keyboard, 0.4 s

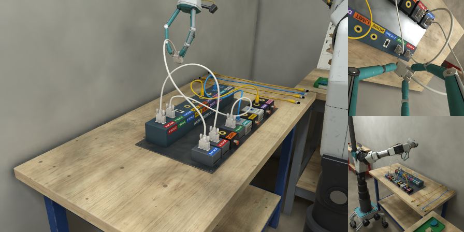R 14 239 1059, -24 90 -37, -50 -44 -75, 36, tips 0 -30 199, 19 8 200, -20 9 201. Base. Camera 532, 0 41 91, 100 0 0

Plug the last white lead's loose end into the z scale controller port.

> d5 f72 w4 k6 e1 j5 x16
